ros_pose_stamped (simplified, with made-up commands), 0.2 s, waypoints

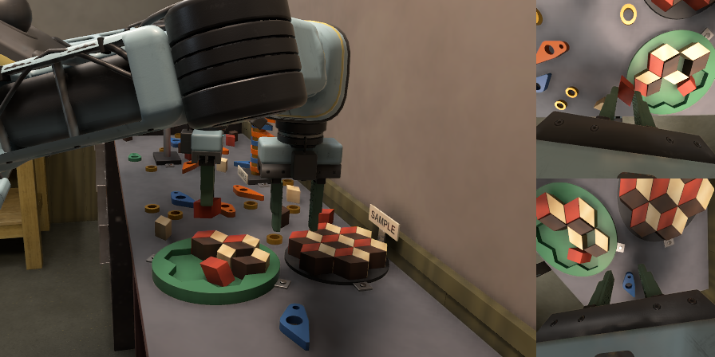R 511 -150 114, 0 0 -100, 98 -17 0, 43. L 421 38 95, 0 1 -100, -26 -97 -1, 26. Base. Camera 245 -817 401, 30 91 -30, 95 -30 5
right_pose: {position: {x: 0.5114, y: -0.1502, z: 0.1143}, orientation: {x: 0.766, y: 0.643, z: 0.002, w: 0.001}}
right_gripper: {position: 0.0432}
left_pose: {position: {x: 0.4210, y: 0.0383, z: 0.0954}, orientation: {x: -0.992, y: 0.129, z: 0.001, w: 0.005}}
left_gripper: {position: 0.0261}
base: {forward: 0.0000, left: 0.0000, turn_left: 0.000}

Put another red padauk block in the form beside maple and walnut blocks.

right_pose: {position: {x: 0.5275, y: -0.1671, z: 0.1213}, orientation: {x: 0.809, y: 0.588, z: 0.002, w: 0.001}}
left_pose: {position: {x: 0.4106, y: -0.0129, z: 0.0944}, orientation: {x: -0.998, y: 0.069, z: -0.002, w: 0.001}}
left_gripper: {position: 0.0223}
